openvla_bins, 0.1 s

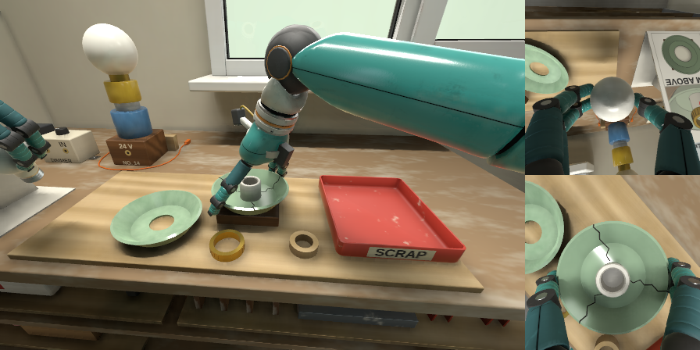R -25 28 413, -27 69 67, 68 -36 64, 126, tips 0 -81 142, 12 79 144, -12 82 142. L -348 -32 294, -11 60 79, -98 -19 1, 51, tips 0 35 145, 12 -33 146, -12 -33 146. Base. Head 9 29. Camera 277, 0 -87 -49

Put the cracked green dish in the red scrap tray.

128 128 128 128 128 128 253 128 130 128 128 127 128 128 128 128 128 128 128 128 128 128 73 128 128 128 128 128 128 128 128 128 128 128 128 128 128
